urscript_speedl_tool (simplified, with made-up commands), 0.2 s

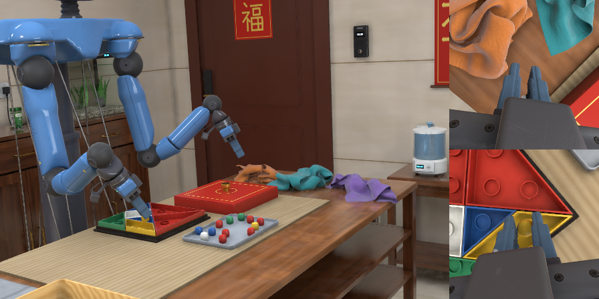R -268 484 1719, 48 85 22, 42 0 -91, 22. L 35 434 2312, 44 90 1, -2 2 -100, 13. Base. Camera 1386, -1 18 98, 100 6 0

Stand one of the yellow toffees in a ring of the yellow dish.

right: speedl(in_tool([-0.007, -0.005, -0.004, 0.00, 0.00, -0.01]), a=5)
right: rq_move(255)
left: speedl(in_tool([0.000, 0.000, 0.000, 0.00, 0.00, 0.00]), a=5)
left: rq_move(218)
set_base([0.000, 0.000, 0.00])
